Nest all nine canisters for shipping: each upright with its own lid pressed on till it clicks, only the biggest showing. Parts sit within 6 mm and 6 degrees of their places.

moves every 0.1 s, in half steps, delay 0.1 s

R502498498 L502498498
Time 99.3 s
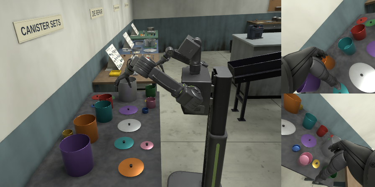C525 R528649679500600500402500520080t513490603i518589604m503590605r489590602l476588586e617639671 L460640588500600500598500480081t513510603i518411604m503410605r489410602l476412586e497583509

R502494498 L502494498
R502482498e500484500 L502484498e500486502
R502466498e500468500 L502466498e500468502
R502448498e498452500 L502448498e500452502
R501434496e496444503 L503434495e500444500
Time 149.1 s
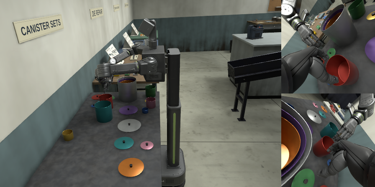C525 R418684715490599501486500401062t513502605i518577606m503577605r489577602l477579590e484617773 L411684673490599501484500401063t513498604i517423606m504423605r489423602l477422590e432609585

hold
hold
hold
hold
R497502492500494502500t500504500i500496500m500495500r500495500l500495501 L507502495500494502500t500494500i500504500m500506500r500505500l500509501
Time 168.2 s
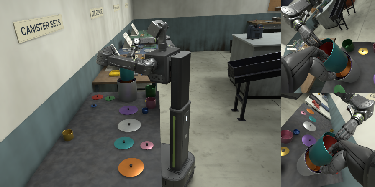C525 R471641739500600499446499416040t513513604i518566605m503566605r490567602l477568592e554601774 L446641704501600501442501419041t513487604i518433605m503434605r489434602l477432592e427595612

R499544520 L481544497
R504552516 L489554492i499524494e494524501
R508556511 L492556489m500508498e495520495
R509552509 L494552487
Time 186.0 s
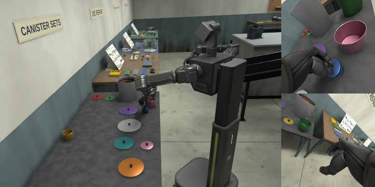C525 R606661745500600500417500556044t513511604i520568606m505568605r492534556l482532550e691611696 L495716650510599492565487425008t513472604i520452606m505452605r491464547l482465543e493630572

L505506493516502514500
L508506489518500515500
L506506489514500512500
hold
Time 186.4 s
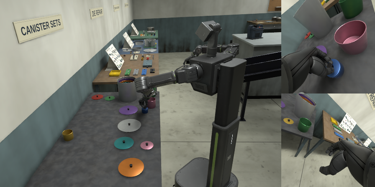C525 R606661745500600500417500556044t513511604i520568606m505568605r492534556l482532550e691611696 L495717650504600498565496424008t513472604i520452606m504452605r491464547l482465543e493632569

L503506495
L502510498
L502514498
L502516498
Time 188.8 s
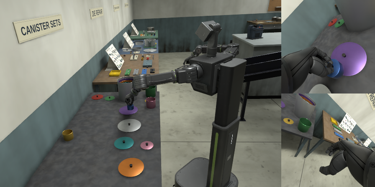C525 R606661745500600500417500556044t513511604i520568606m505568605r492534556l482532550e691611696 L463704644501600500593499463007t512472604i520452605m504452605r491464547l482465543e492626566

L396478479498456502500
L411482483498460502500
R502498498 L431486486500468502500
L458490492
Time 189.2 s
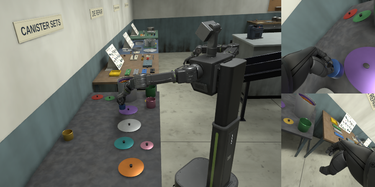C525 R606661745500600500417500556044t513511604i520568606m505568605r492534556l482532550e691611696 L446701641501600500599499486007t513472604i520452605m504452605r491464547l482465543e492626570

L479494495
L493496497
hold
hold
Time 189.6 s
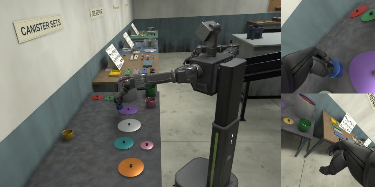C525 R606661745500600500417500556044t513511604i520568606m505568605r492534556l482532550e691611696 L442700641500600500600500492007t513472604i520452605m504452605r491464547l482465543e492627573

hold
B503505503
B508514507
B514524512
B519534517
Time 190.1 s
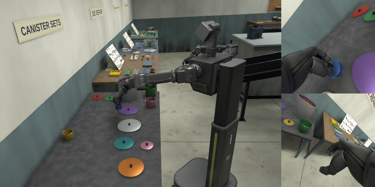C525 R601661744499600500417499555044t513511604i520568606m505568605r492534556l482532550e687611696 L439699638499600500600501493007t513472604i520452605m504452605r491464547l482465543e490627571

B523543522
B527550526
B530555529
B532560531
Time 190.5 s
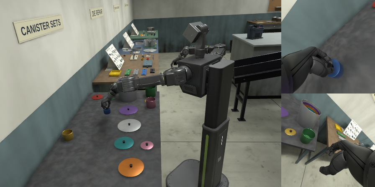C525 R570661738500600500413500550044t513511604i520568606m505568605r492534556l482532550e662611696 L414700621500600500600500500007t513472604i520452605m504452605r491464547l482465543e473627560

B533562531
B533562532
B532561531
B531558530
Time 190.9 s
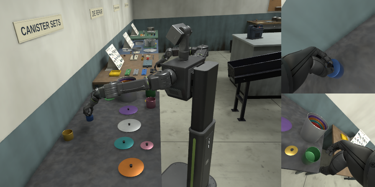C525 R528661727500600500409500542044t513511604i520568606m505568605r492534556l482532550e625611693 L384700596500600500600500509007t513472604i520452605m504452605r491464547l482465543e448627540

B529552527
B525545524
B520537519
B515528514
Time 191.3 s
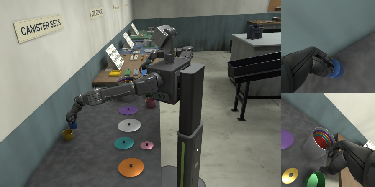C525 R495661714500600500406500535044t513511604i520568606m505568605r492534556l482532550e593611687 L361701574500600500599500516007t513472604i520452605m504452605r491464547l482465543e428627521

B510518509
hold
hold
hold
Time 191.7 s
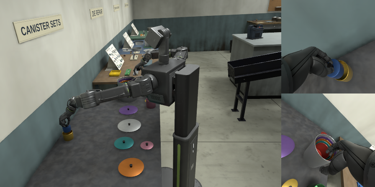C525 R485661709500600501406500533044t513511604i520568606m505568605r492534556l482532550e581612684 L354700566500600500598500518007t513472604i520452605m504452605r491464547l482465543e421627514

hold
hold
hold
hold
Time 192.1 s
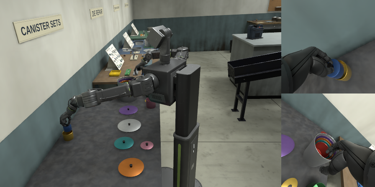C525 R486661710500600500406500533044t513511604i520568606m505568605r492534556l482532550e581611684 L355700567500600500598500518007t513472604i520452605m504452605r491464547l482465543e421627514

hold
hold
hold
hold
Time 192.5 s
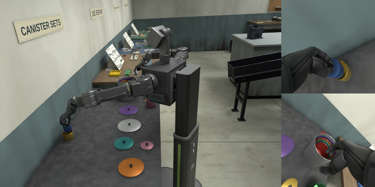C525 R486661710500600500406500533044t513511604i520568606m505568605r492534556l482532550e581611684 L355700567500600500598500518007t513472604i520452605m504452605r491464547l482465543e421627514

hold
L495498497
L491498495
hold
L495498497
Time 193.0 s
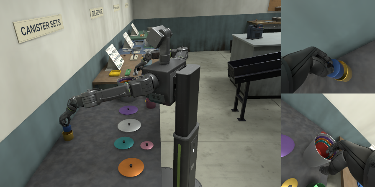C525 R486661710500600500406500533044t513511604i520568606m505568605r492534556l482532550e581611684 L354700567500600500598500518007t513472604i520452605m504452605r491464547l482465543e421627514

hold
hold
hold
L502512500
L500528502
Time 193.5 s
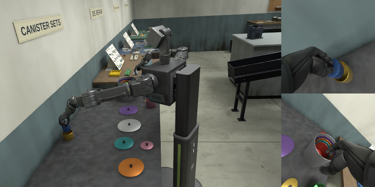C525 R486661710500600500406500533044t513511604i520568606m505568605r492534556l482532550e581611684 L353700566500600500598500518007t513472604i520452605m504452605r491464547l482465543e421627515

L502544500
L502554498502500502500
L503560495505500503500
L504562497505500505500
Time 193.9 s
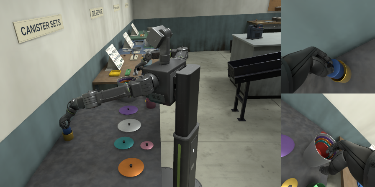C525 R486661710500600500406500533044t513511604i520568606m505568605r492534556l482532550e581611684 L353706567500600500598500518007t513472604i520452605m504452605r491464547l482465543e421630517

L504554497
L504540497
L504524497
hold
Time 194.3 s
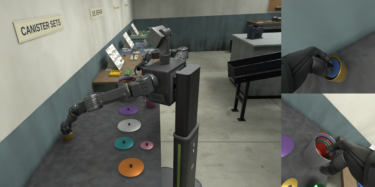C525 R486661710500600500406500533044t513511604i520568606m505568605r492534556l482532550e581611684 L353715567498600502598502518007t513472604i520452605m504452605r491464547l482465543e422636519

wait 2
Lt500491497i499505498m500504498
L500498498t499500500i500501500m500501500
L500496498t500501500i500499500m500499500
L500494498t500502500i500498500m500498500
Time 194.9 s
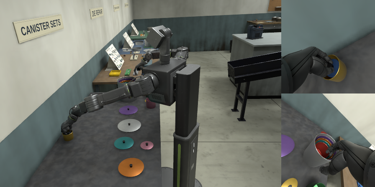C525 R486661710500600500406500533044t513511604i520568606m505568605r492534556l482532550e581611684 L354717566498600502598502518008t513472604i521452606m504452605r491464547l482465543e422636519

L502488498t500502500i500498500m500497500
R504500497 L502478498t500502500i500497500m500497500
R507514495 L504460497t500508500i499490500m500491500r500502502l500500501e494474489
R515532494 L508446497500504500500t500515500i499486500m500487500r500502503l500501504
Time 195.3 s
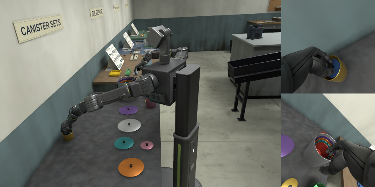C525 R486661710500600500406500533044t513511604i520568606m505568605r492534556l482532550e581611684 L353715566498600502598502518014t513475604i521449606m504449605r491464547l482465543e422636519

R521554491 L515432494500516500500i499485500m501486500r500502506
R529570488 L525426488500528498500t500508500l500501502
R530580485 L534422485498540498500i500496499l500500501
R532584485 L539422480498546498500m500498500r500500502l500500501
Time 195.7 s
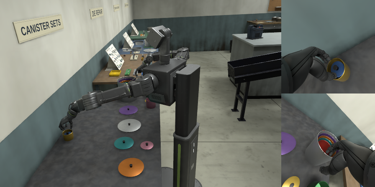C525 R488668709500600500406500533044t513511604i520568606m505568605r492534556l482532550e583614684 L355706566497600502599502512042t513489605i520433606m505434605r491466553l482466547e421630512

R532586485 L543422479498550498500r500500502
R532588487 L543422479500550498500l501500501
R532588487 L544422481500550498500l501500501e525456425
R534588487e502510502 L544422481500550498500l500500501
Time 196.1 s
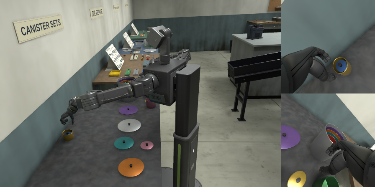C525 R493682707500600500406500533044t513511604i520568606m505568605r492534556l482532550e585617683 L361693563498600501599502486044t513489605i520433605m505433605r491466555l482467548e424623499

R534586487 L544422481500552498500l500500501
R534586485 L544420481500552498500l500500501
R532586485 L544422481498552498500
R532586485 L544420481498552498500
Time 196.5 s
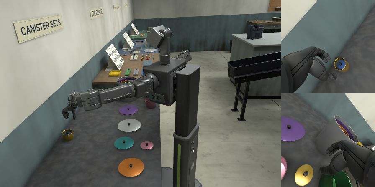C525 R498697705500600500406500533044t513511604i520568606m505568605r492534556l482532550e585618683 L368681560499600501591501459044t513489605i520433605m505432605r491466555l482467549e429616488

R530582487 L544422481498552498500
R529574490 L542424482500550498500
R523560491 L536434485500542498500
R519544491 L530448487500534498500
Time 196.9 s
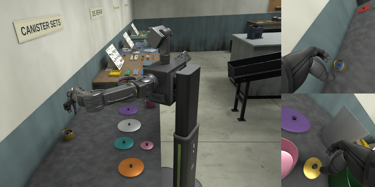C525 R503710703500600500406500533044t513511604i520568606m505568605r492534556l482532550e583621683 L375668557499600500576501435044t513489605i520433605m505432605r491466555l482467549e434614480

R511526494 L519466491500522498500
R506512497
hold
hold
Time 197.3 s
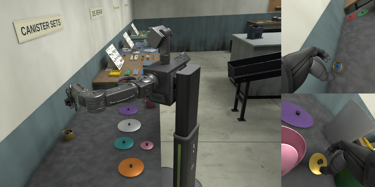C525 R505716702500600500406500533044t513511604i520568606m505568605r492534556l482532550e582623684 L379662556500600500565500424044t513489605i520433605m505432605r491466555l482467549e436613477

hold
R502510498t500503500i500497500m500497500
R502522498t500505500i500495500m500495500
R502532498i500495500m500495500
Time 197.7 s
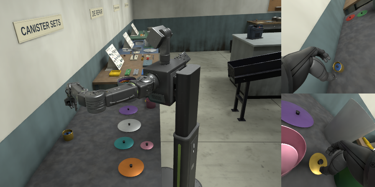C525 R505717702500600500406500533043t513512604i520568606m505567605r492534556l482532550e582623684 L379662556500600500565500424044t513489605i520433605m505432605r491466555l482467549e436613477

R500534498t500504500i500494500m500495500
R502530500t500504500i500494500m500495500
R502522498t500504500i500493500m500495500
R502514500t500504500i500493500m500495500
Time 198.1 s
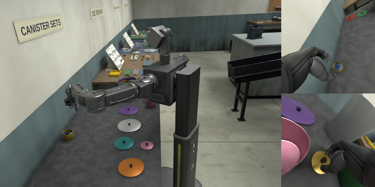C525 R505722702500600500406500533031t513517604i520560606m505561605r492534556l482532550e580626684 L378662556500600500565500424044t513489605i520433605m505432605r491466555l482467549e436613477

Rt500504500i500493499m500495500
R502504500t500504500i500493499m500495500
R500502498t500504500i500494500m500495500
R500502498t500504500m500495500
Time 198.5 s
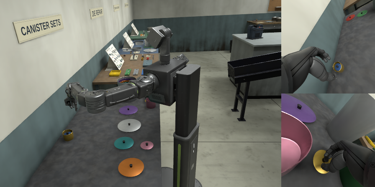C525 R505724702500600500406500533019t513521604i520552605m505554605r492534556l482532550e579627684 L379662556500600500565500424044t513489605i520433605m505432605r491466555l482467549e436613477

R502502498t500504500i500495500m500495500
Rt500505500i500494500m500495500
Rt499500500i500498500m500495500
R502498500m500495500
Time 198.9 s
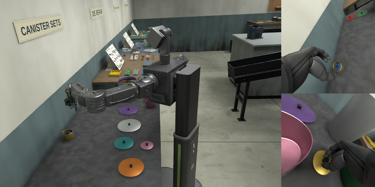C525 R505724702500600500406500533011t513525605i520548606m505548605r492534556l482532550e579628684 L379662556500600500565500424044t513489605i520433605m505432605r491466555l482467549e436613477

R502494500t500505499i499495498m500499499
R502486500t501511497i499494498m500498498r500500499l500501499
R500474500t501513497i499493498r500500497l500500498
R494454501m500497498
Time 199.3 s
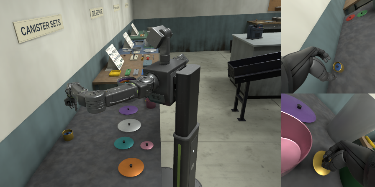C525 R505724702500600500406500533009t512525605i520546606m505547605r492534556l482533550e579627684 L379662556500600500565500424044t513489605i520433605m505432605r491466555l482467549e436613477

R488432504m500496498l501500498
R479406505r500500498l501500498
R475388510t502510497r500500498
R471376508t503511497i498493498m500495498r500500498l500500498
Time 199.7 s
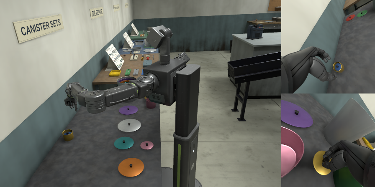C525 R504714703500600501406500533008t512526605i521546606m505547605r492534553l483533547e582623684 L379662556500600500565500424044t513489605i520433605m505432605r491466555l482467549e436613477

R471372510t503513496i497492497r500500498l500500498
R471370510i497491497m499494497r500500498
R471370510r500500498l500501498
R471372510r500501498
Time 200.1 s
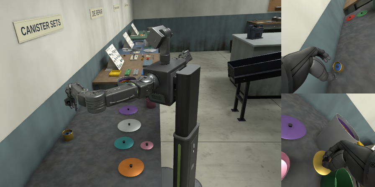C525 R499694705500600501406500533007t513526605i520546606m505547605r492533550l482533545e587618682 L379662556500600500565500424044t513489605i520433605m505432605r491466555l482467549e436613477

R473378508m500495498
R477394507
R483418507
R488448504r500501499l500501499
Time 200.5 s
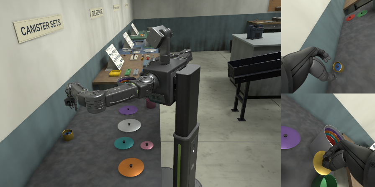C525 R494675707500600500406500533007t513526605i521546606m505546605r492534548l482534543e588616682 L379662556500600500565500424044t513489605i520433605m505432605r491466555l482467549e436613477

hold
R500490500
hold
Rr499501499
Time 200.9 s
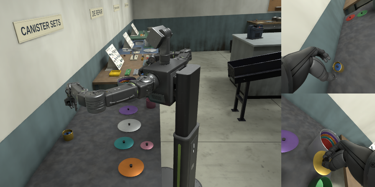C525 R493668707500600500406500533007t513526605i521546606m505546605r492535547l482535543e587615682 L379662556500600500565500424044t513489605i520433605m505432605r491466555l482467549e436613477

hold
B500500502
B500500508
B500500518
B500500529
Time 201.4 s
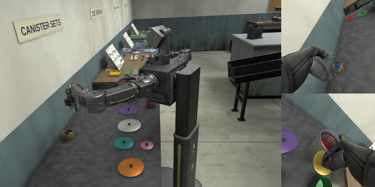C525 R492668707500600500405500532007t513526605i521546606m505546605r491536547l482535542e586615682 L379662554500600500566500424044t513489605i520433605m505432605r491466555l482467549e437613476

B500501538
B500501547
B501501555
B501500563
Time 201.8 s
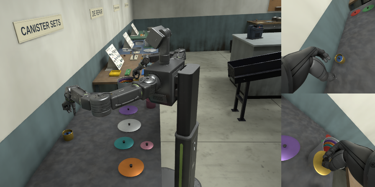C525 R477668701500600500403500523007t513526605i521546606m505546605r491536547l482535542e573615686 L380662538500600500573500431044t513489605i520433605m505432605r491466555l482467549e446613466

B501501569
B500501575
B500501580
B500501584
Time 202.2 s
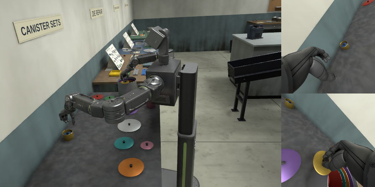C525 R450668687500600500400500504007t513526605i521546606m505546605r491536547l482535542e548615690 L386662508500600500585500447044t513489605i520433605m505432605r491466555l482467549e465613449

B501501586
B501501587
B500501587
B500501585
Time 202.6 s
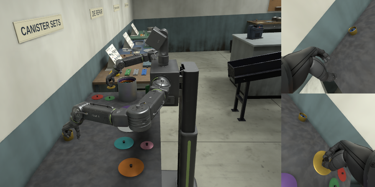C525 R422668661500600500402500479007t513526605i521546606m505546605r491536547l482535542e515615688 L403662472500600500595500468044t513489605i520433605m505432605r491466555l482467549e493613434

B500501583
B501501579
B500501575
B500500569
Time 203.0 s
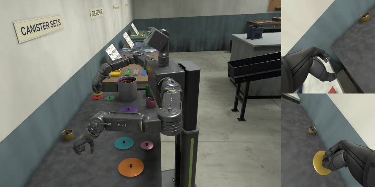C525 R401668630500600500410500457007t513526605i521546606m505546605r491536547l482535542e486615678 L427662441500600500600500492044t513489605i520433605m505432605r491466555l482467549e523613426

B500500562
B501500554
B501501546
B500501537
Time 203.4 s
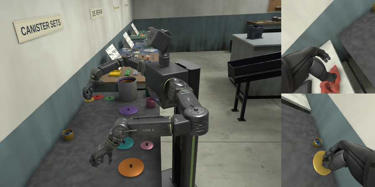C525 R390668603500600500419500441007t513526605i521546606m505546605r491536547l482535542e465615666 L449662423500600500600500510044t513489605i520433605m505432605r491466555l482467549e547613425

B500501527
B500500517
hold
hold
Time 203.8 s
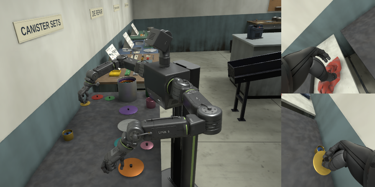C525 R387668590500600500424500435007t513526605i521546606m505546605r491536547l482535542e456615659 L461662415500600500598500518044t513489605i520433605m505432605r491466555l482467549e558613426

hold
hold
hold
hold
